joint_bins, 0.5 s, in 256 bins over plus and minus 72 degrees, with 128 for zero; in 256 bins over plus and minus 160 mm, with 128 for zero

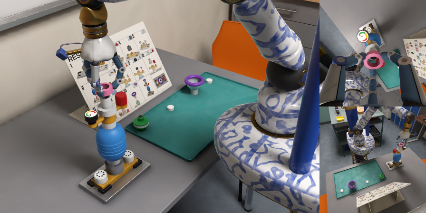R joints -76 33 -53 82 27 78 81, 429 329 331, 0 0 -100, 53 -85 0, 40, tips 0 -25 146, 25 15 146, -25 15 146. Torso joints 521. Base. Camera -248 896 833, 54 -64 -55, -78 -63 -3

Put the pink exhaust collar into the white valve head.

128 128 128 129 128 127 128 45 128 128 128 128 128 128 128 128 128 128 128 128 128
